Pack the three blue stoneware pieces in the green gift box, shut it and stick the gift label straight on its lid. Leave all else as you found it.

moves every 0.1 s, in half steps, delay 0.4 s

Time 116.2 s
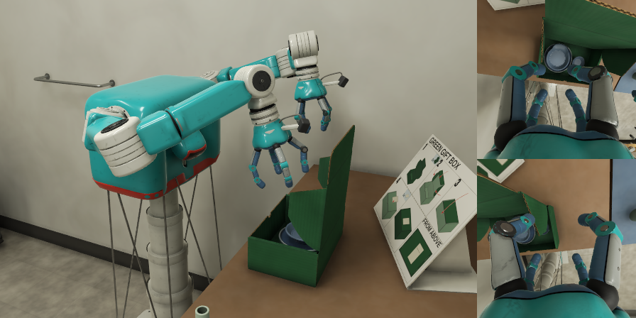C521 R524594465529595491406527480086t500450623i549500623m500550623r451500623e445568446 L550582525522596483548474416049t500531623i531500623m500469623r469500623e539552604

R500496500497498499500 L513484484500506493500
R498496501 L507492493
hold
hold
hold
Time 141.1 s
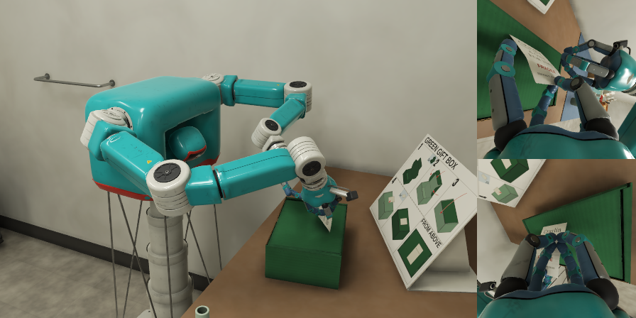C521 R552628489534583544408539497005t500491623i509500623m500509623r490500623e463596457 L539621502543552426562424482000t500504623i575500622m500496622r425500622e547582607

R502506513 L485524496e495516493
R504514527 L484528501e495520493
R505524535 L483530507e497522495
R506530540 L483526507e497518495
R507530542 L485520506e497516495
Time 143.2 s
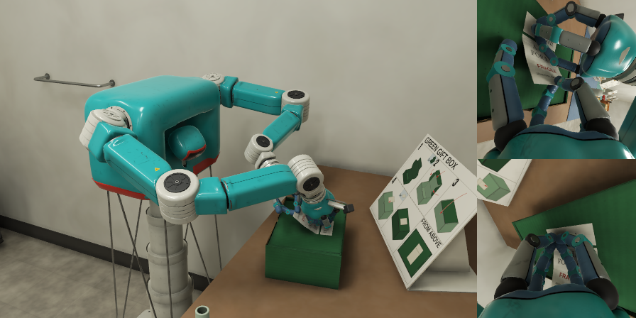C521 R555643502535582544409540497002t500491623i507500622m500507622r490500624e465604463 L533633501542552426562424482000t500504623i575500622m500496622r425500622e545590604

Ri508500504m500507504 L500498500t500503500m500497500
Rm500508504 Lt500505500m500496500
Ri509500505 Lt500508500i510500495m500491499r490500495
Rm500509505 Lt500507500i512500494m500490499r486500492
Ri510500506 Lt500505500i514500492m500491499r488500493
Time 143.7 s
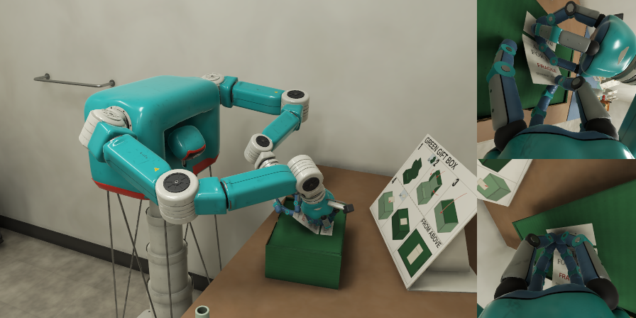C521 R555643502536582544409541497002t500491623i507500621m500507622r490500624e465605463 L533633501542552426562424482000t500506623i575500622m500494623r425500622e545590604

Ri511500505m500510505 Li512500492r489500493
Ri511500505 Li509500493r492500495
Ri512500505m500511505 Li506500495r493500495
Ri513500506 Li503500497m500501499r496500496
Rm500512506 L498498501499500503500i503500497m500502499
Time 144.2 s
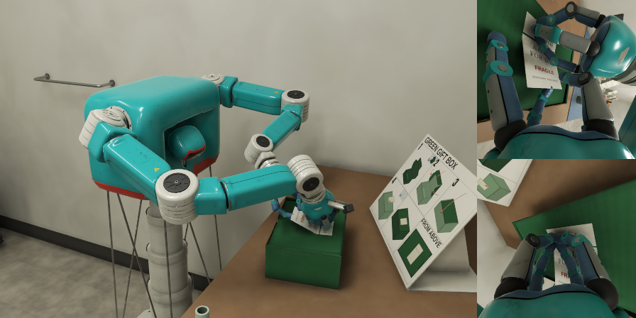C521 R555643502536582544409541497002t500491623i507500622m500507622r490500624e465605463 L533633501543552426562423482020t500515623i588500615m500482623r413500615e545590604

Ri514500506m500513506 L496496501501500504500m500503499
L494494502503500508500i502500498m500503500r497500497
Ri515500506m500514506 L491492501504500512500m500503500r497500497
Ri516500507 L488492504503500515500m500503499
Rm500515507 L491492504505500514500i502500498m500502500
Ri517500507m500516507 L497494502506500515500
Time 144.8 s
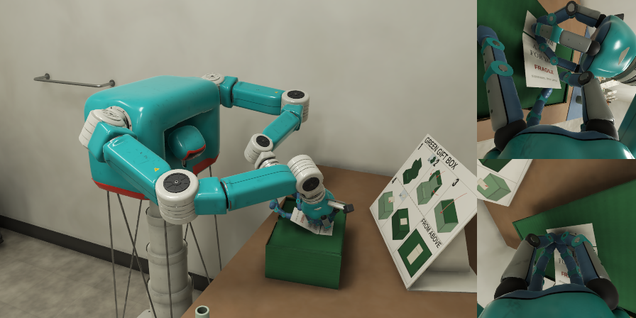C521 R555643502536582544409541497002t500491624i507500622m500507622r490500624e465605463 L533633501542552426563424482021t500515623i593500611m500481623r407500611e545590604

L496494501506500520500i502500498
Ri518500507m500517507 L494494502505500521500i502500498
Ri519500507 L494494502506500520500i502500498
Rm500518507 L496494501506500520500e502486503
Ri520500508m500519507 L496492501506500520500
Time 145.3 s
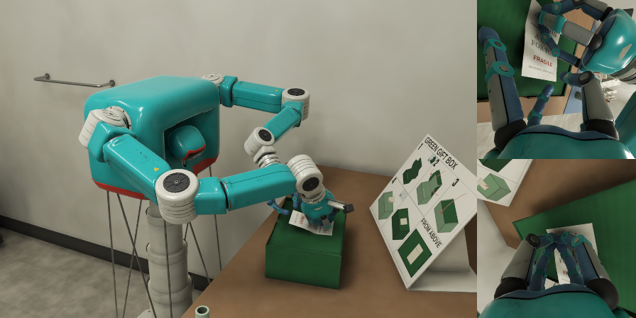C521 R555643502536582544409541497002t500491624i507500622m500507622r490500624e465605463 L530631502535560428571433479018t500515623i592500612m500484623r408500612e545588605

L494494502505500518500i504500497
Ri521500507m500520507 L494494502504500517500
Ri522500507 L496494501503500515500
Rm500521507 L496492501505500514500i503500497
Ri523500508 L494494502505500514500i503500497
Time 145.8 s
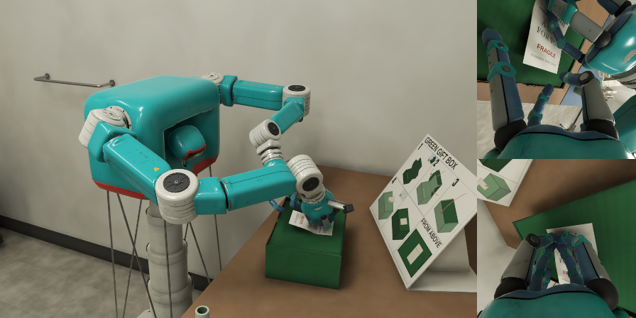C521 R555643502536582544409541497002t500491624i507500622m500507622r490500624e465604463 L528630503523569432583449476018t500515623i590500614m500484623r408500612e546585606

Rm500522508 L496494501504500512500i503500497
Ri524500508m500523508 L498496501503500508500
Ri525500508 L500498500501500504500i503500497
Rm500524508 Li503500497
Ri526500508 L503500501501500502500
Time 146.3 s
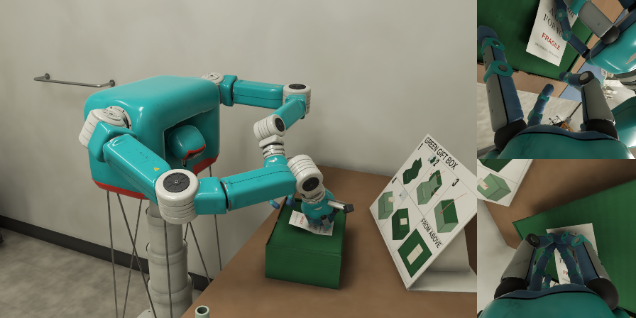C521 R555643502536582544409541497003t500491624i507500622m500507622r490500624e465605463 L525629503513574434589462475017t500515623i593500612m500484623r408500612e546585606

Rm500525508
Ri527500508 Li505500495
Rm500526508
Ri528500508
L503500498i503500497
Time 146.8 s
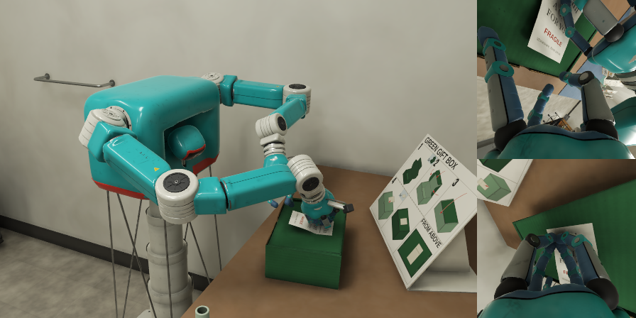C521 R555643502536582544409541497003t500491624i507500622m500507622r490500624e465605463 L525628504510575435590466474017t500515623i592500612m500484623r408500612e546585607

Ri529500508m500527508 L507502495i503500497
hold
Rm500527508
Ri530500508m500528508 L502500499
Ri530500509
L500494500
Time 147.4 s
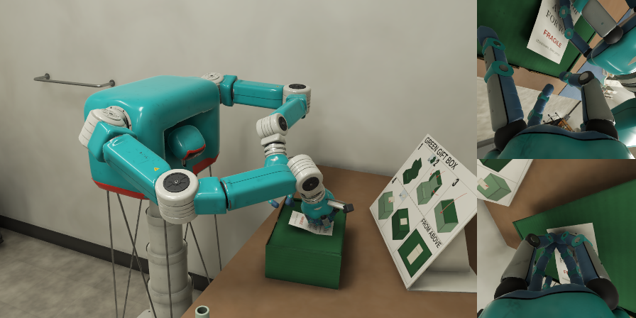C521 R555643502536582544409541497003t500491624i507500622m500508622r490500624e465604463 L525628503510576435590466474017t500515623i593500612m500484623r408500612e546585606

L489476502
Ri531500508m500528508 L486462515502500499500e502470503
L503462544509498496500e511456526
Rm500528508 L527472571517494496500
L542478585521492495500
Rm500528508 L546486592523492494500
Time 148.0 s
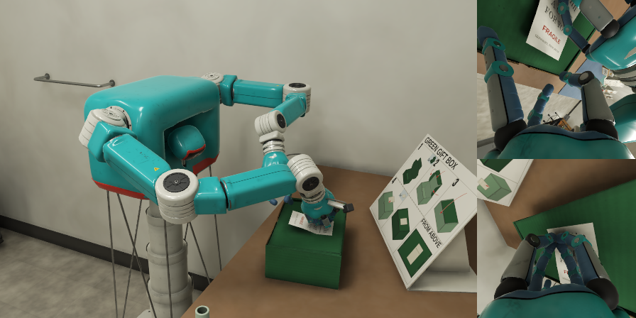C521 R555643502536582544409541497004t500491624i508500623m500508623r490500624e465604463 L523625504510576435590466474017t500515623i593500612m500484623r408500612e546584606

Ri531500508 L550484594523492494500
R497530499 L547486589523492494500e509464562
R497522499 L541488581520492494500e504466555
R497516499 L535490566518494495500
R499516498 L525492543512496496500
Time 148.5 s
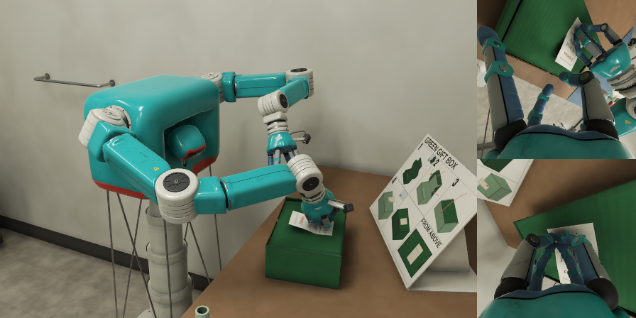C521 R555642502536582545409541497004t500491624i508500623m500508623r490500624e465604463 L530619523517583447590465474017t500515623i593500612m500484623r408500612e550573619

Ri528500506m500525506 L514496524506498498500
Ri526500506m500522506 L505498511
Ri525500506m500521506
Ri523500505m500520505
Ri522500505m500519505
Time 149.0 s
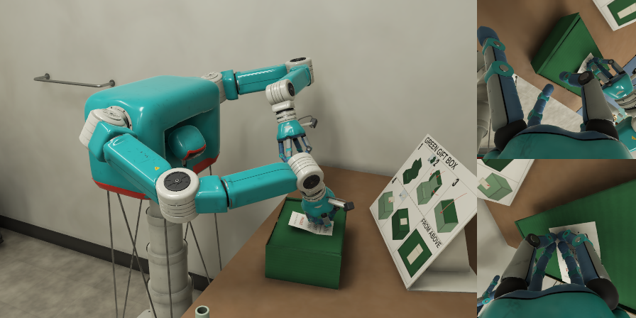C521 R555642502535582545409541497008t500491624i512500625m500512625r491500624e466604463 L541617544525590463590465475017t500515623i593500612m500484623r408500612e551566632

Ri521500505m500518505
Ri520500505m500516505
R493520497i519500505m500515504
R487516499i518500505
R477514501i517500504m500514503
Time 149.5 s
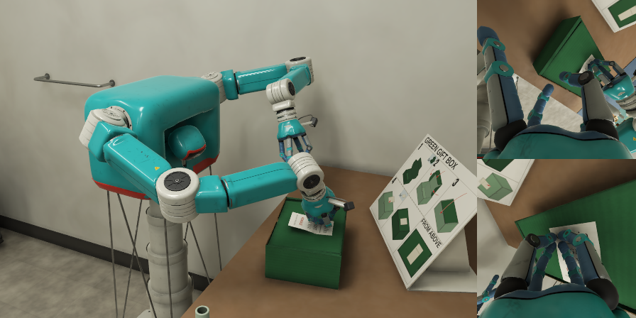C521 R555641502535582545409541497008t500491623i513500625m500513625r491500624e466604463 L541617545525590464590465474017t500515623i593500612m500484623r408500612e551566633

R465514505i516500504m500512503 L499498498
R460514508i513500503m500510502
R456512511i511500503m500508502
R456512511i509500503m500506502
R456510511499498503500i507500502m500504501
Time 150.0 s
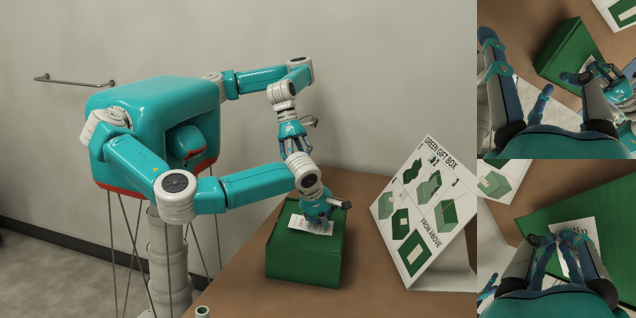C521 R553641503536582544409541497011t500491623i515500626m500515626r491500624e464604461 L541617544525590464590465474017t500515623i593500612m500484623r408500612e551566633

R457510512i505500502m500502501
R457508512i504500501m500501500
R459508511i502500501m500499500
R465508509i501500501m500498500
R474506508i500500501m500497500
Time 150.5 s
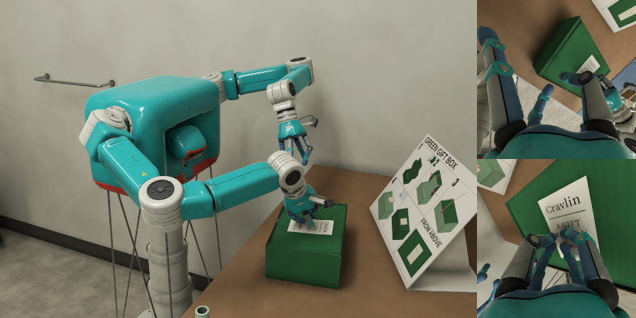C521 R543641505535583544409541496012t500491623i517500626m500517626r491500624e457606456 L541617544525590464590465474017t500515623i593500612m500484623r408500612e551566633

R483506504i500500501m500497500
R489504502i500500501m500497499
Ri501500501m500498499
Ri501500501
Ri501500500m500499499
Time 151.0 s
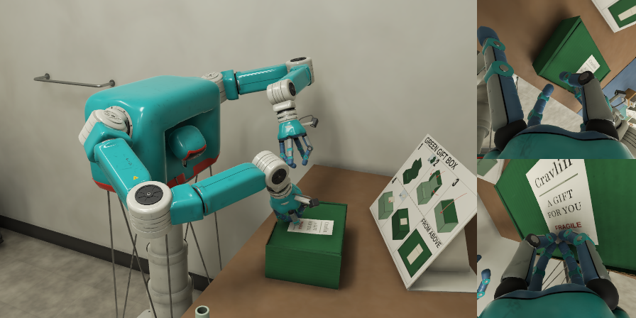C521 R535642508535583544409540496008t500491623i513500625m500513625r491500624e452607452 L541617544525590464590465474017t500515623i593500612m500484623r408500612e551566633

Rt500499500i502500500m500500499r499500500 Lt500502501m500498500
R497492502t500491500i512500500m500509500r491500500 Lt500511501m500490500
R497480499t500482500i523500499m500517500r483500500 Lt500519500m500482500
R497462495497502499500t500476500i529500498m500524500r476500500 Lt500524500m500476500
R494450487494504499500t500475500i525500499m500526500r474500500
R483448465486506500500i515500500
R472454439473510499500
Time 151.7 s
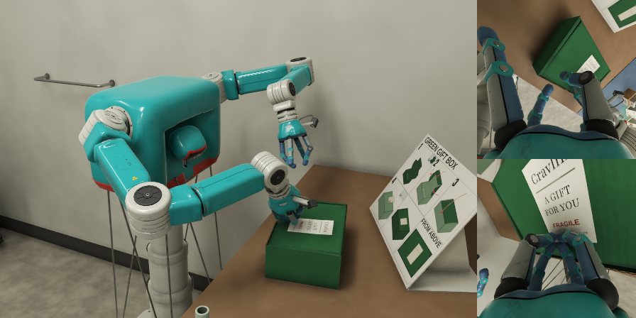C521 R534643508534583544408540496008t500489623i512500624m500511623r489500623e451607452 L542617544525590464590465474022t500518623i593500612m500482623r408500612e551566633

R466462422466516499500i502500500
R462464417463518499500
R463464414463516499500
R463466411463516499500
R467470421466516499500
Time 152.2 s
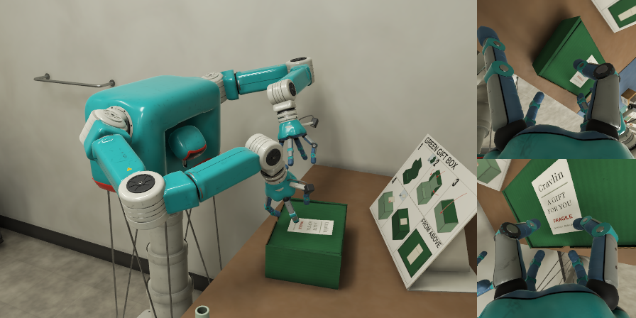C521 R531632500537587533408540496067t500459624i541500623m500540624r460500624e449598448 L542617544525590464590465474069t500542623i593500612m500459623r408500612e551566633

R471474433468514500500
R479478451478510500500
R486486469486506500500
R491492484
hold
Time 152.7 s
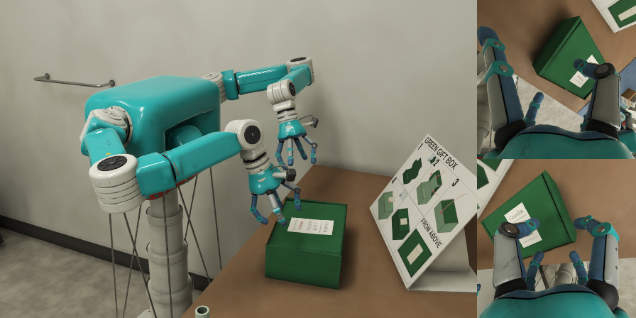C521 R523624477540591499409540497070t500458624i542500623m500542623r459500623e438586441 L542617544525590464590465474070t500542623i593500612m500459623r408500612e551566633

hold
hold
hold
hold
L495496503
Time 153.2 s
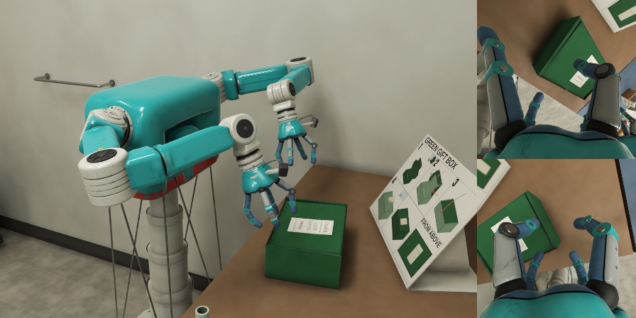C521 R519620467540590483408540497070t500458624i542500623m500542623r459500623e435583440 L542617544525590464590465474070t500542623i593500612m500459623r408500612e551566633

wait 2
L498496501
hold
Rt500504500i497500500m500496500r504500500
R500500507t500512500i488500500m500488500r512500500
R505504514504498499500t500513500m500488500r512500500
R511508526512494499500t500513500i488500500m500487500r513500500
R514514539517492500500t500513500i488500500m500487500r513500500
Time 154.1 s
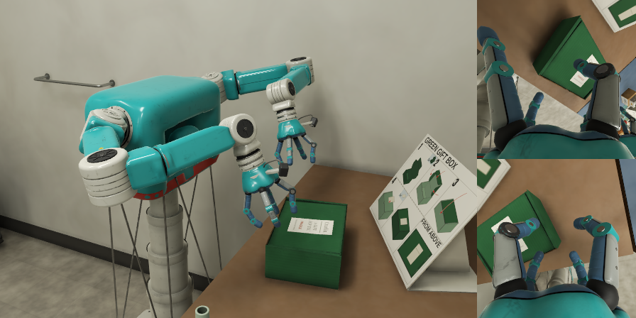C521 R519620467540590483408540497070t500458624i542500623m500542623r459500623e435583440 L541617544525590464590465474070t500542623i593500612m500459623r408500612e551566633

R517518546520492501500t500513500i488500500m500487500r513500500
R520518550523490501500t500514499i488500500m500487499r513500499
R520518550523490501500t500512499i487500500m500486499r514500499
R520520550522490500500t500506500i488500500m500494500r506500500
R520520550522490500500t500504500i494500500m500494500r505500500
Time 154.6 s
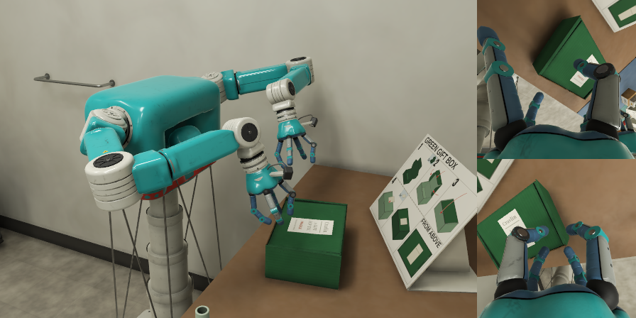C521 R522623474540591493408540497035t500477624i526500623m500525624r475500624e438585441 L541617544525590464590465474070t500542623i593500612m500459623r408500612e551566633

R518520551522490500500t500501500i498500499m500498499r502500499
R520520550522490500500t500506497i493500496m500491496r509500496
R520518550522490500500t500501500i497500500m500497500r503500500
R520518550522490500500t500503498i494500498m500495498r505500498
R520520550520490501500t500503498i494500497m500495497r505500497
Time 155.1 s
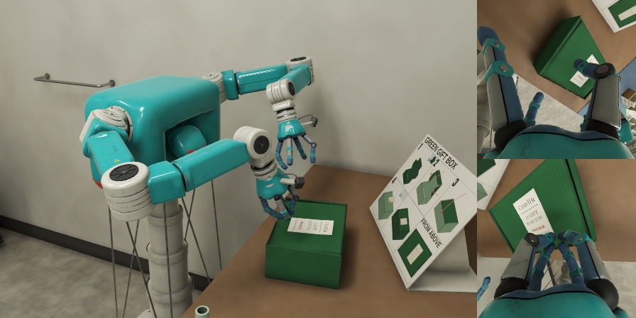C521 R527629488539591516408540497008t500490623i512500624m500512624r488500624e444592444 L541617544525590464590465474070t500542623i593500612m500459623r408500612e551566633

R517520546520492501500t500499500i500500501m500501500r500500501
R514522539517494500500i501500501r499500501
R509524523510496500500
R501528509m500500501
R498528501
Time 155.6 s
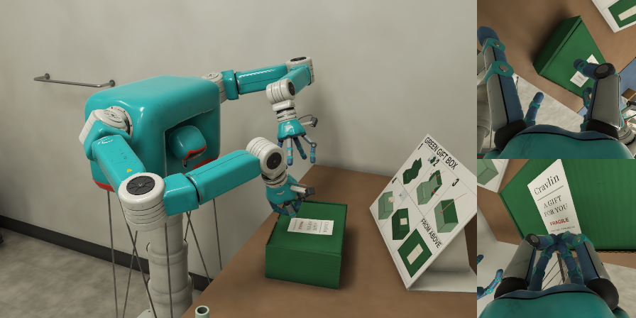C521 R532635501536586535408540496001t500493622i508500622m500508622r492500622e450600449 L541617544525590464590465474070t500542623i593500612m500459623r408500612e551566633

R499526498
R508518497
R518510495500500500500
R529508492m500502501
R538508488
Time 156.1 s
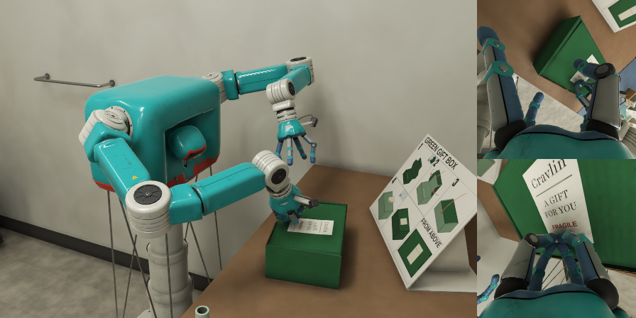C521 R534643506534583544408539496005t500491623i509500623m500509623r491500623e451606452 L541617544525590464590465474070t500542623i593500612m500459623r408500612e551566633

R540508487i503500502
R540508487m500503502
R540508487i504500502m500504502
R540508487
R540508487i505500503
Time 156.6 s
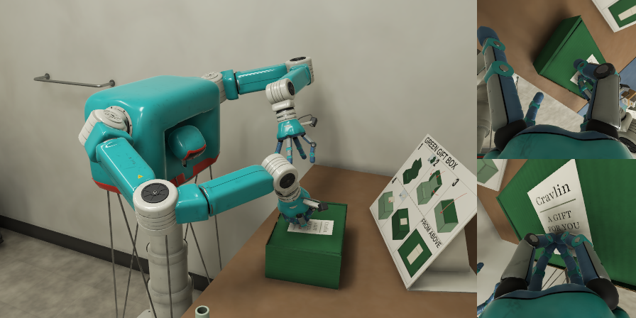C521 R541643505534583544408540496003t500491623i507500622m500507622r491500623e455607454 L541617545525590464590465475070t500542623i593500612m500459623r408500612e551566633

R539508486
R537508487m500504503
R534510489i506500503
R523510491m500504503
R513510494i507500503m500505503
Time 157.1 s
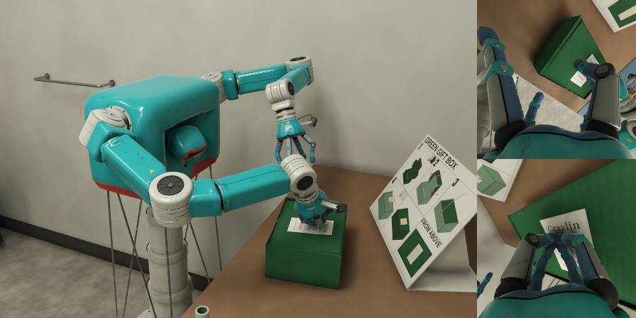C521 R551643502534583544408540496004t500491623i507500622m500508622r491500623e462605460 L541616545525590464590465475070t500542623i593500612m500459623r408500612e551566633

R507510495
R505512497i507500503
Ri508500503m500506503
hold
R502510499t500496500i512500503m500510503r497500500
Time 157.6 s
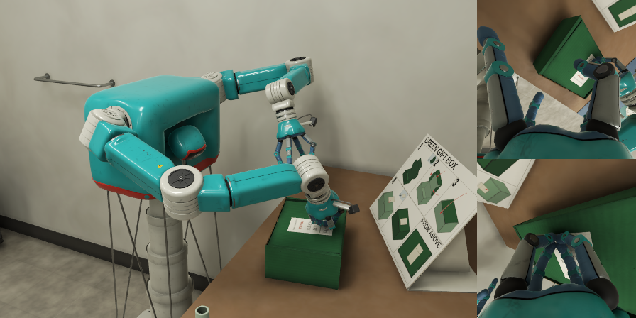C521 R557642500534583544408540496003t500491623i507500622m500508622r491500623e468603464 L541616545525590464590465474070t500542623i593500612m500459623r408500612e551566633

R502502499t500488501i522500503m500521503r488500500
R501492497t500480500i534500501m500532501r480500500
R494474495498502501500t500475500i545500498m500543498r474500500
R485458489496502501500t500478500i545500495m500544495r476500500
R466454475487506499500t500486500i536500493m500529495
R447456461477510499500i505500500m500502500
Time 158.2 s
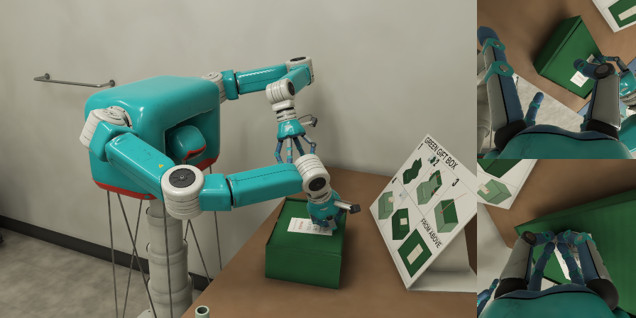C521 R558642500534583544408540496016t500484623i513500622m500513623r485500623e468603465 L541617545525590464590465474070t500542623i593500612m500459623r408500612e551566633

R432464450473512499500i488500503m500489503
R427468443470512499500i482500505m500486504
R427470443468512500500i487500503m500491502
R425470444468514500500i493500501
R425470444468514500500
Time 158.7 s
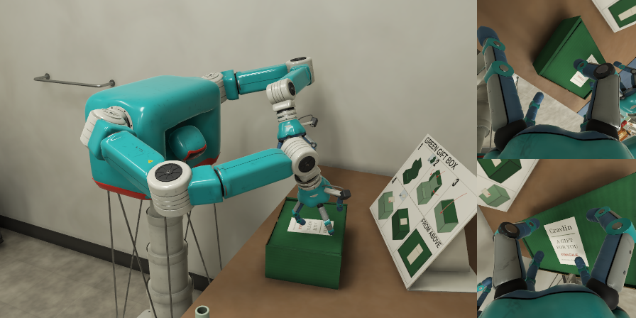C521 R550633493537588531408540497082t500459623i559500619m500554620r459500623e462597457 L541617544525590464590465474070t500542623i593500612m500459623r408500612e551566633

R427472443468514500500i498500500
R436476449473512499500m500499500
R444480458478510500500
R461486471484506501500
R476490483490504500500
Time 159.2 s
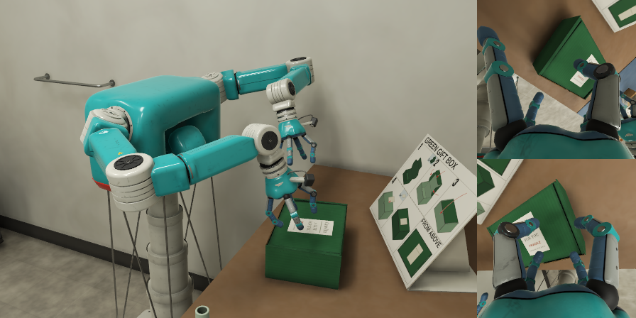C521 R532626478540592503408540497071t500458623i543500623m500543623r458500623e446588445 L541617544525590464590465474070t500542623i593500612m500459623r408500612e551566633

R488494494
R496496498
R498496501498500501500
hold
hold
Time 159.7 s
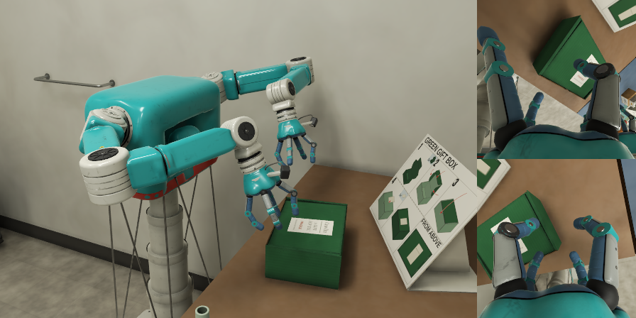C521 R519621467540590482409540497070t500458623i542500623m500542623r458500623e436582440 L541617544525590464590465474070t500542623i593500612m500459623r408500612e551566633

hold
hold
hold
hold
hold
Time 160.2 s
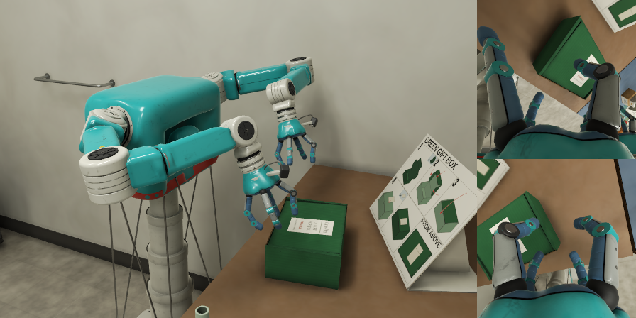C521 R519621467540590482408540496070t500458623i542500623m500542623r458500623e435582440 L541617544525590464590465474070t500542623i593500612m500459623r408500612e551566633

hold
hold
hold
hold
hold
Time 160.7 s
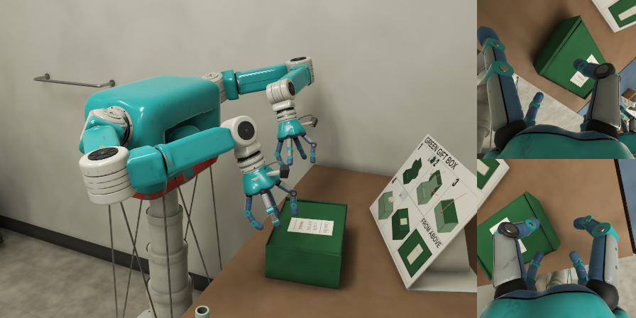C521 R519621467540590482408540496070t500458623i542500623m500542623r458500623e435582440 L541617544525590464590465474070t500542623i593500612m500459623r408500612e551566633

done
